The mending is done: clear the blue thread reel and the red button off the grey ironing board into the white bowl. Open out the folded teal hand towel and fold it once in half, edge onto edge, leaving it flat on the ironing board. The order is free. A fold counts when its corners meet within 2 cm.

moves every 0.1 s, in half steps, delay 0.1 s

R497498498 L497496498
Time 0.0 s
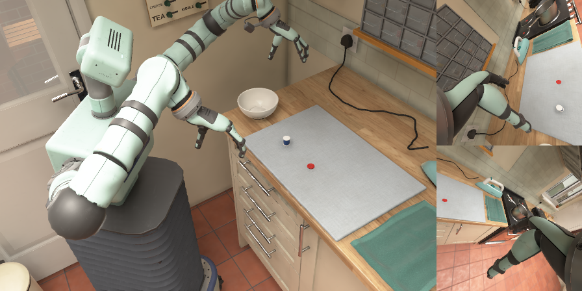C543 R486650407500600500596500472081t513490603i518589604m503590605e426629353 L536660511500600500404500528081t513510603i518411604m503411605e481656571

L498500496
L505512484499500502500
L517532463497500505500e516502484
L527552442494500506500e521496475
R498498499 L533572424494502506500e528500468
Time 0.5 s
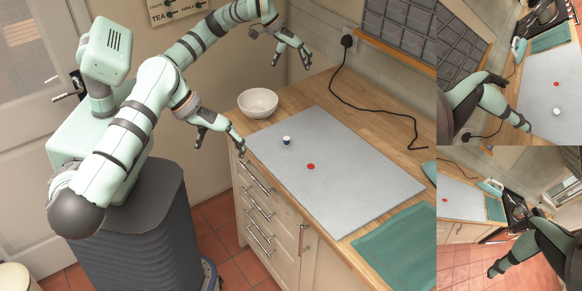C543 R486650407500600500596500472081t513490603i518589604m503590605e426629353 L540667503497600497404497528081t513510603i518411604m503410605e484656568

L534590411495504504500e534500457
L532604405496506500500e535498451
L529612411497508498500e532494449
L522614423500510496500e529494450
L514608436502512492500e526496452
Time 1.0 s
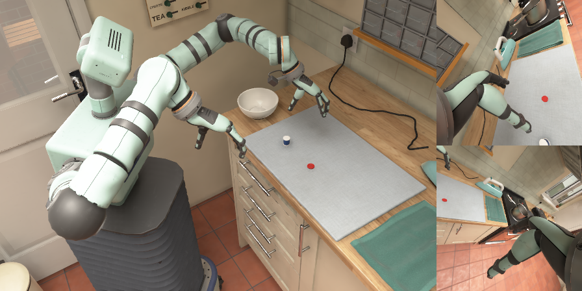C543 R486650407500600500596501472081t513490603i518589604m503590605e426629353 L549697480495600496406496533081t513510603i518411604m503410605e493655555

L508596451502514492500e520490454
L503580467504514493500e515492462
L501558482503512495500e510492471
L501534491502508497500e506490478
L499514497501504498500
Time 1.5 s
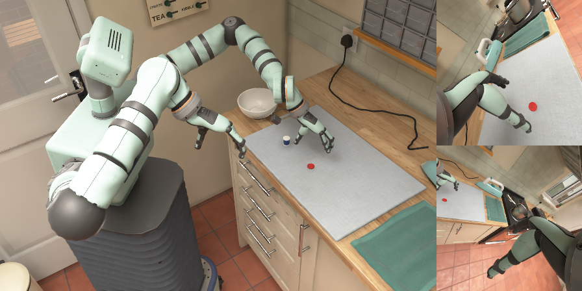C543 R486650407500600500596500472081t513490603i518589604m503590605e426629353 L551716472499600500410499544081t513510603i518411604m503410605e497652546

L497502501
hold
hold
hold
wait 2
L496494500
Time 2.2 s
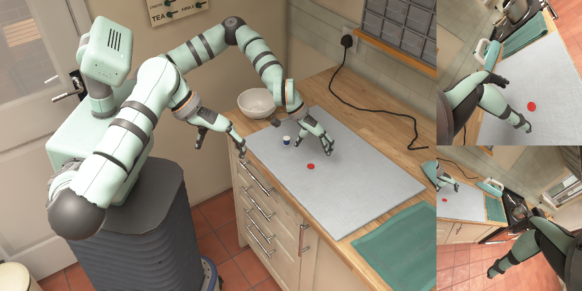C543 R486650407500600500596500472081t513490603i518589604m503590605e426629353 L551717472500600500410500544081t513510603i518411604m503410605e497652546

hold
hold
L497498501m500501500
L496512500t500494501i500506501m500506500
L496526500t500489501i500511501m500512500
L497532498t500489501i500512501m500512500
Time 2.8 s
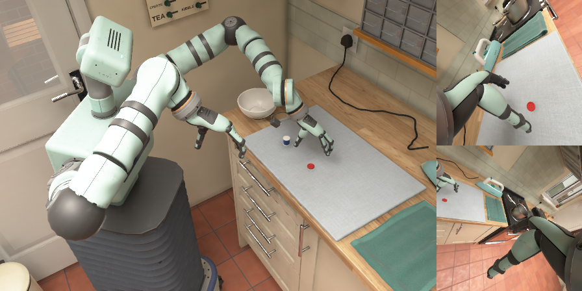C543 R486650407500600500596500472081t513490603i518589604m503590605e426629353 L551719472500600500410500544081t513507604i518415605m503414605e497654546

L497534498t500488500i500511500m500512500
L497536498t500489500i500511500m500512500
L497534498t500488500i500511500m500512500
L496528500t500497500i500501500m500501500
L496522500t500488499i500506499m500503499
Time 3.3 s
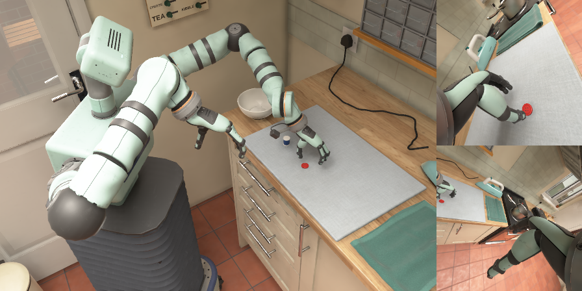C543 R486650407500600500596500472081t513490603i518589604m503590605e426629353 L550729471500600500410500544045t513490605i518433606m503433605e499659545

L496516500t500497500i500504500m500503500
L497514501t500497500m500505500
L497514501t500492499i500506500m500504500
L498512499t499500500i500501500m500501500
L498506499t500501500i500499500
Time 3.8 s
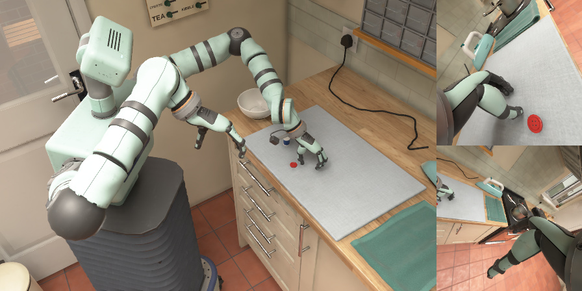C543 R486650407500600500596500472081t513490603i518589604m503590605e426629353 L550734471500600500410500544032t513482604i518438605m504437605e500662544

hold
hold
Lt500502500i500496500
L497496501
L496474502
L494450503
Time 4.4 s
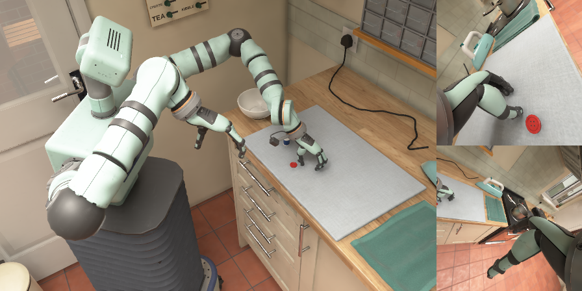C543 R486650407500600500596500472081t513490603i518589604m503590605e426629353 L550734471500600500410500544037t512485604i518436605m504436605e500661544

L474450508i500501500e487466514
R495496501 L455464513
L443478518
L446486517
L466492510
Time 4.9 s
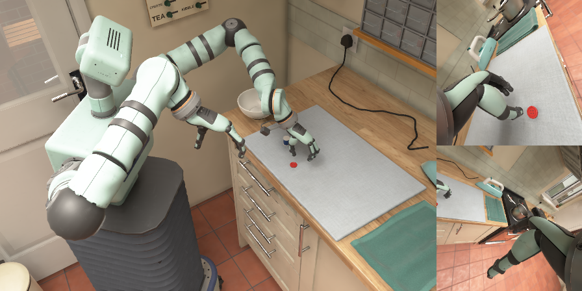C543 R486650407500600500596500472081t513490603i518589604m503590605e426629353 L540725474500600500410500544037t512486604i517436605m504436605e495654551

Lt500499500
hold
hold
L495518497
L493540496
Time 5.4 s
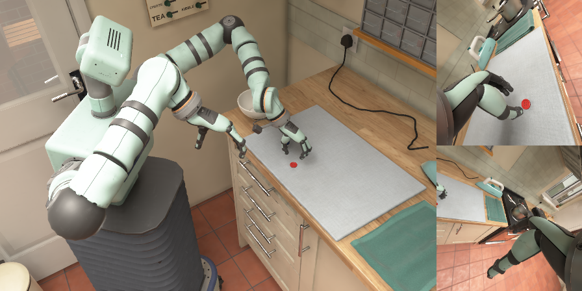C543 R486650407500600500596500472081t513490603i518589604m503590605e426629353 L538725475500600500410500544036t512485604i517436605m504436605e495655551

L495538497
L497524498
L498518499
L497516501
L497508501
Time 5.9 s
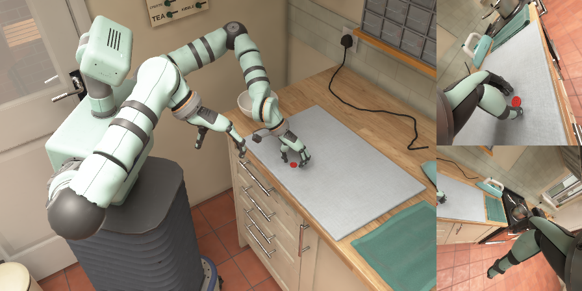C543 R486650407500600500596500472081t513490603i518589604m503590605e426629353 L537734474499600500410499544036t512485604i517436605m504436605e497660550

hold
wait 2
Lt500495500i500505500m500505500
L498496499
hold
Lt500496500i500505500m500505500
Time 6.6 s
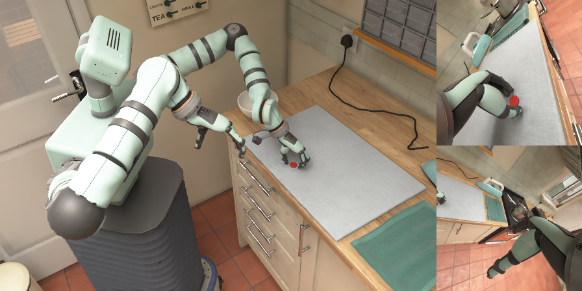C543 R486650407500600500596500472081t513490603i518589604m503590605e426629353 L538735474500600500410500544029t513481604i517440605m504440605e497660550

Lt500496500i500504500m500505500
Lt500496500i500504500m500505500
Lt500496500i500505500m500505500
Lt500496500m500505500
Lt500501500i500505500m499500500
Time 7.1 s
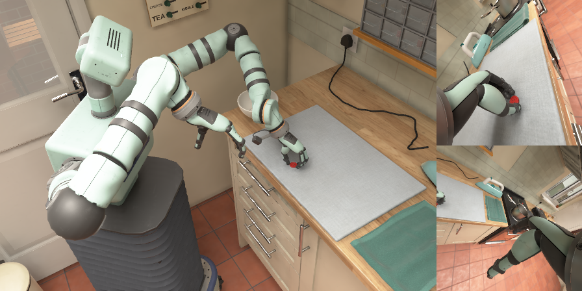C543 R486650407500600500596500472081t513490603i518589604m503590605e426629353 L537735474500600500410500544017t513476605i517447605m504447606e497660550

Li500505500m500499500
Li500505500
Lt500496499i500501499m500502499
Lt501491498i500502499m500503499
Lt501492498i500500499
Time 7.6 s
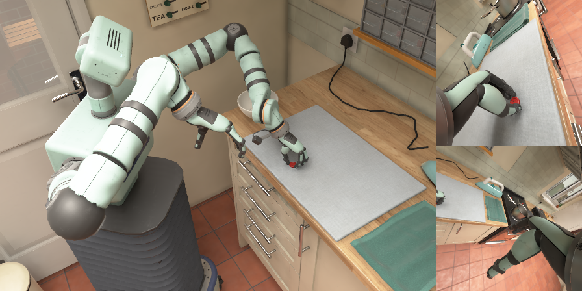C543 R486650407500600500596500472081t513490603i518589604m503590605e426629353 L537735474500600500410500544016t513477604i518451605m503447605e497660550

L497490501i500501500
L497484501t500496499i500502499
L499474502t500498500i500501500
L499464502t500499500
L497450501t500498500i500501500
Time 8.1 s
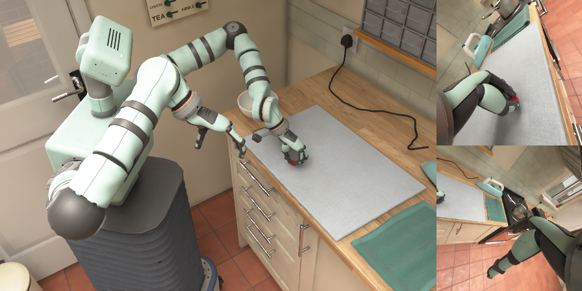C543 R486650407500600500596500472081t513490603i518589604m503590605e426629353 L538730474500600500410500544010t513472603i518452605m503448605e496657551

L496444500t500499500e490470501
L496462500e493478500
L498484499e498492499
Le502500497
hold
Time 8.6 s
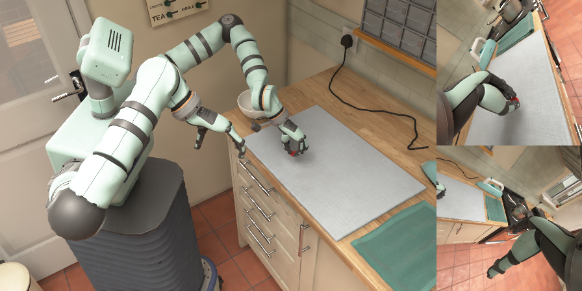C543 R486650407500600500596500472081t513490603i518589604m503590605e426629353 L537722474500600500410500544009t513472604i518452605m503448605e495653551

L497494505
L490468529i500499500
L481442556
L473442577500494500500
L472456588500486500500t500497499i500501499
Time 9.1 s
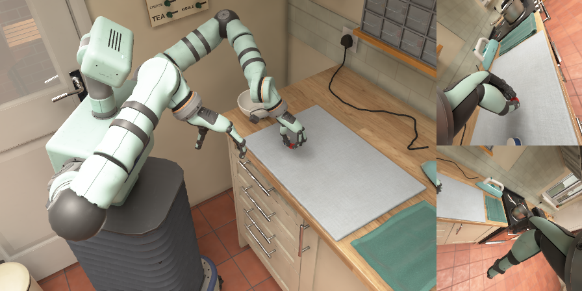C543 R486650407500600500596500472081t513490603i518589604m503590605e426629353 L535714482500600500410500544010t513472604i518452605m503448605e486649562

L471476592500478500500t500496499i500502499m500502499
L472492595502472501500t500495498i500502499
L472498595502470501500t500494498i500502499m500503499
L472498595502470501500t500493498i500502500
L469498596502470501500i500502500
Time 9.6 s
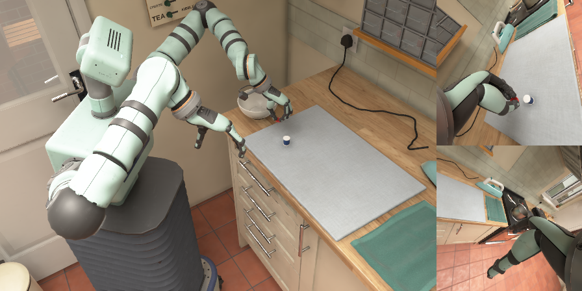C543 R486650407500600500596500472081t513490603i518589604m503590605e427629353 L527710510500600499402500519008t513470603i518454603m503447605e468651579

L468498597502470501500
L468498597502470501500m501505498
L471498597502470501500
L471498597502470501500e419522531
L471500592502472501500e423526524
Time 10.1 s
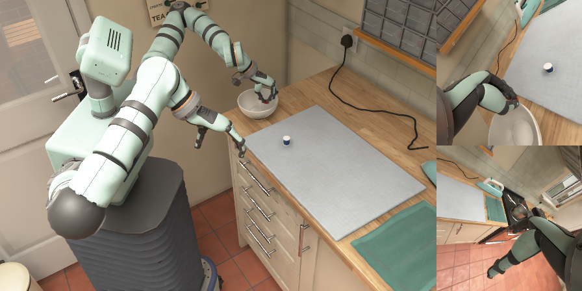C543 R486650408500600500596500472081t513490603i518589604m503590605e427629353 L520710534500600500400500494007t513470603i518456603m504446606e445656590

L477516570500478500500
L485530545500486500500t500495498
L492522521502492501500t500497499i500499500m500505498
Lt499500500i500497501m500503499
L497498498t500501500i500496501
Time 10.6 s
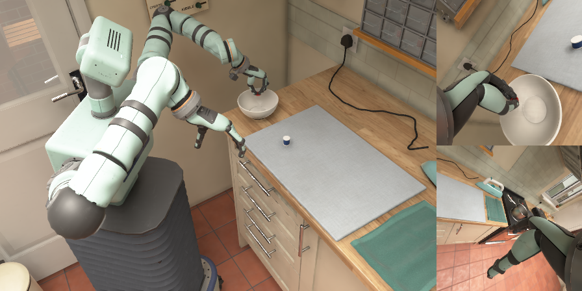C543 R486650408500600500596500472081t513490603i518589604m503590605e427630353 L516715548500600499402500480007t513470603i518455603m504446606e437658592

hold
hold
hold
L497528505
L496558511
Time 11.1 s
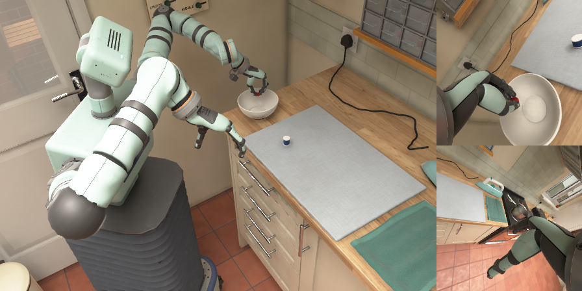C543 R486650408500600500596500472081t513490603i518589604m503590605e427630353 L515716548500600500402500480010t513472603i518452604m504448605e437658592

L495566513i500501500
L496562511t500497500m500502499
L496550507t500496499i500502499
L496536502t500497499
L497516498t500499499i500499500
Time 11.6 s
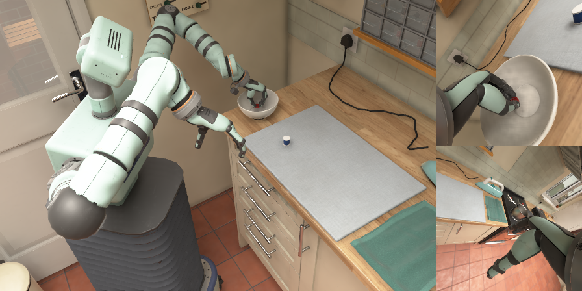C543 R486650408500600500596500472081t513490603i518589604m503590605e427630353 L515734551500600500402499480009t513471604i518454604m503447605e442657591

L497502498m500502499
hold
L498496499t500499500
hold
hold
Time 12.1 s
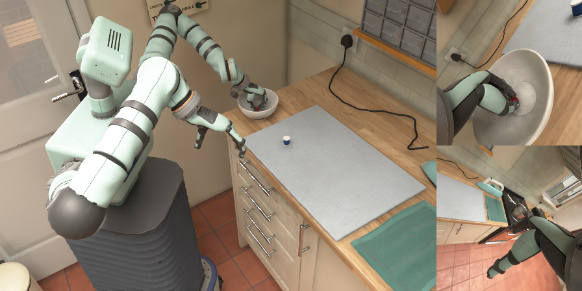C543 R486650408500600500596500472081t513490603i518589604m503590605e427630353 L515735551500600500402500479010t513472603i518452604m503448605e442657591

hold
L499496497
hold
hold
hold
L498494499t500501500i500498501m500499500
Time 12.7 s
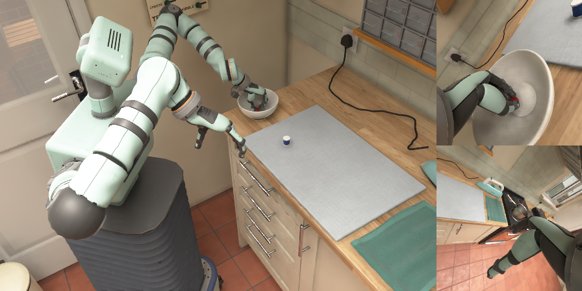C543 R486650408500600500596500472081t513490603i518589604m503590605e427630353 L515735551500600500402500480010t513472604i518452604m503448605e443657591

Lt500507501i500492502m500494501
L497494498t500513501i500485501m500488500
L496488500t500514501i500484500m500487500
L497464501e481508505
L498438499
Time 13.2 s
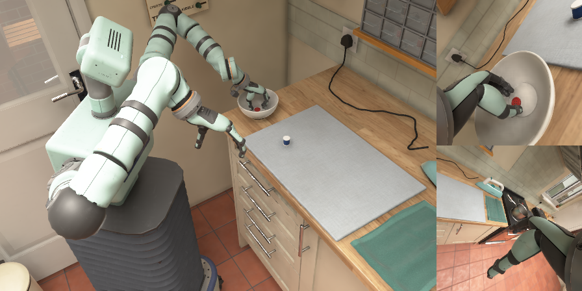C543 R486650408500600500596500472081t513490603i518589604m503590605e427630353 L515729551500600500402500480039t513486605i518434605m503434605e440658591

L498416496
L501406491501502498500
L510422467500510500500t500501500
L522446439500518500500
L532474417500522500500
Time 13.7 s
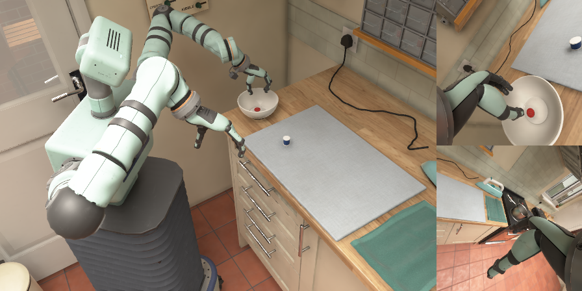C543 R486650408500600500596500472081t513490603i518589604m503590605e427630353 L519711541500600500401500489042t513488605i518433605m503434605e440657591

L535496409500524500500
L534506406500526500500
L534506406500526500500
L534506406498526499500
L534506406499526497500e581482448
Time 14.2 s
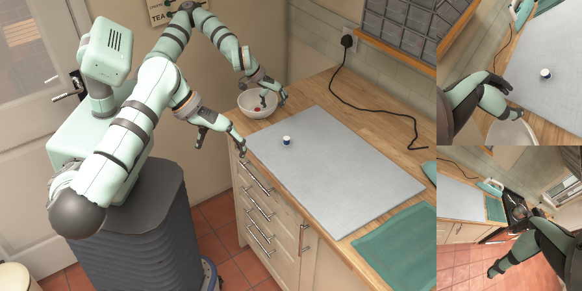C543 R486650408500600500596500472081t513490603i518589604m503590605e427629353 L528713519499600500401499510042t513488605i518433605m503434605e465652582

L534508406499526497500e578486442
L532510414498524499500e568492443
L522528443498516499500e550504458
L509540473498508499500
L500528493
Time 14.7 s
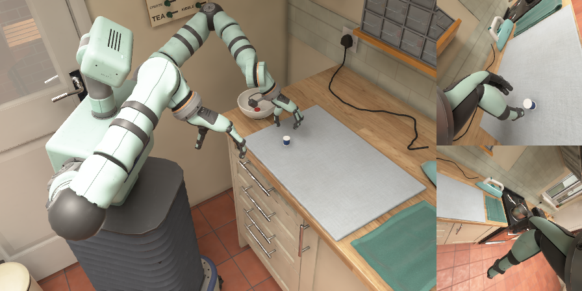C543 R486650407500600500596500472081t513490603i518589604m503590605e426629353 L536719500499600500404499528042t513488605i518433605m503434605e481651570

L497508501
hold
hold
L497520501
L497542501
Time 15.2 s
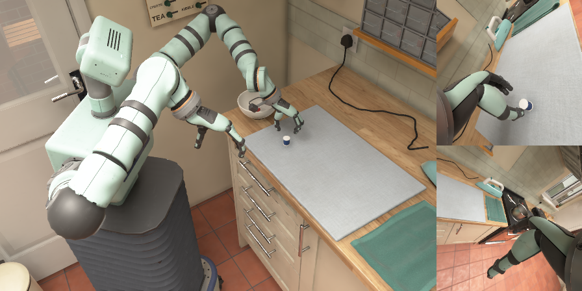C543 R486650407500600500596500472081t513490603i518589604m503590605e426629353 L536724500500600500404500528042t513488605i518433605m503434605e481652569

L497544501
L497534501
L497526501
L497520498
L497510498
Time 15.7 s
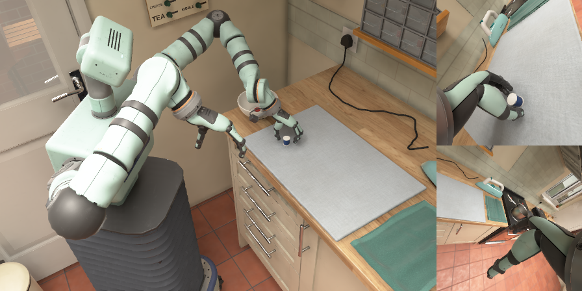C543 R486650408500600500596500472081t513490603i518589604m503590605e426629353 L536733500500600500404500528042t513488605i518433605m503434605e484657568

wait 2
Lt500497500i500503500m500503500
Lt500495500i500505500m500505500
Lt500495500
Lt500495500i500505500m500505500
Lt500495500i500505500m500505500
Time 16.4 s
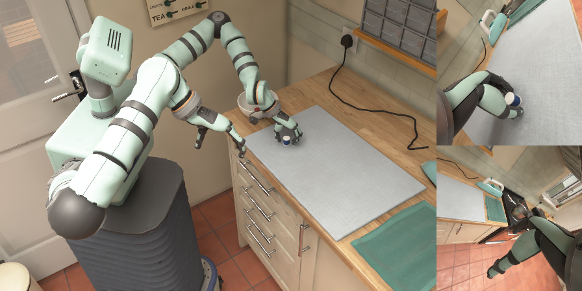C543 R486650407500600500596500472081t513490603i518589604m503590605e426629353 L536733500500600500404500528033t513484605i518438605m503438605e484657568

Lt500495500i500505500m500505500
Lt500495500i500505500m500505500
Lt500495500i500505500m500505500
Lt500495500i500505500m500505500
Lt499500500i500501500m500505500
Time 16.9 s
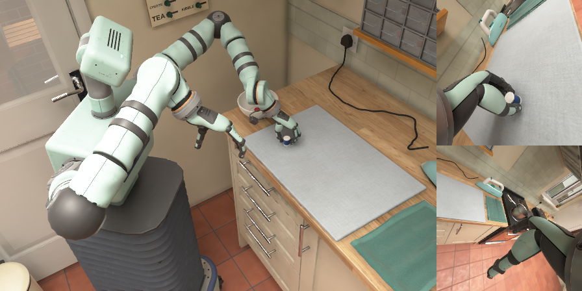C543 R486650407500600500596500472081t513490603i518589604m503590605e426629353 L536733500500600500404500528020t513477605i518445605m503445605e484657568

Lt500497499i500501500m500501500
Lt500492498i500503499
Lt501488497i500506499m500501499
Lt500491498i500505499
Li500506498m500504498
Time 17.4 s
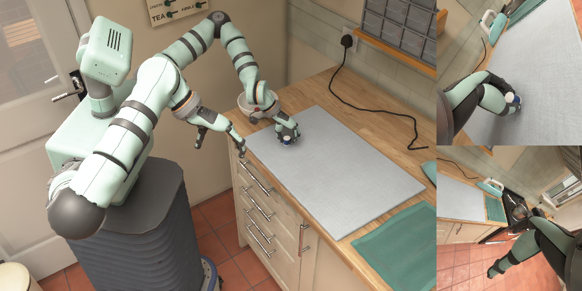C543 R486650407500600500596500472081t513490603i518589604m503590605e426629353 L536733500500600500404500528018t513476605i518445606m503446606e484657568

Lt500492498
Lt501491498
L497486501
L496470502
L492440514
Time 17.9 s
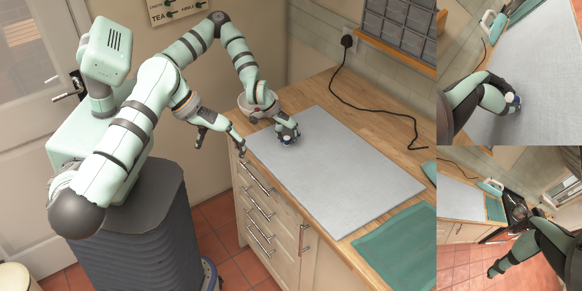C543 R486650407500600500596500472081t513490603i518589604m503590605e426629353 L536731501500600500404500528017t513476605i518446605m503447605e483656569

L486414529t501490497i499506498
L478408545500496500500t501489497
L473418558500490500500t501488497i499507498
L467446576500480500500
L463474592502470501500m501504499
